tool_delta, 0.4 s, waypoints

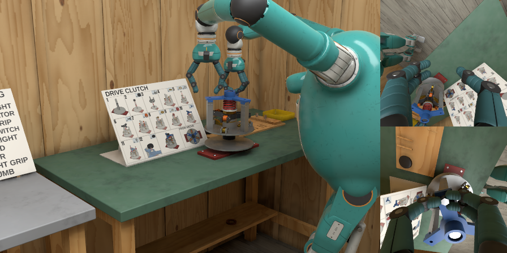R 177 379 1921, 1 100 0, 86 -1 -51, 7, tips 0 -13 129, 12 11 131, -12 12 131. L 50 288 1527, -1 100 1, -100 -1 9, 50, tips 0 34 145, 12 -33 147, -12 -33 146. Base. Camera 604, 0 26 96, 100 1 0

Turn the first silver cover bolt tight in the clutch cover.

R501502500500500603493t500507497i500494497m500494497 L499499500500500499501t500500500i500500500m500500500 B500500500
